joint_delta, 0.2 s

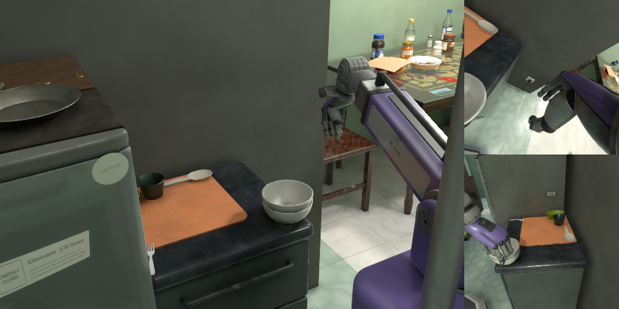R joints 12 106 38 1 -80 -1, 613 -95 221, -18 4 -98, 97 -18 -18, 43, tips 15 16 122, 21 74 123, 4 74 123, -12 75 120, -28 78 107. Torso joints 615. Camera -456 718 827, 82 -37 -45, -43 -90 -5

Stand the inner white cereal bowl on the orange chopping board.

R443474512465496587489t500507500i500494500m500495500r500494500l500492501
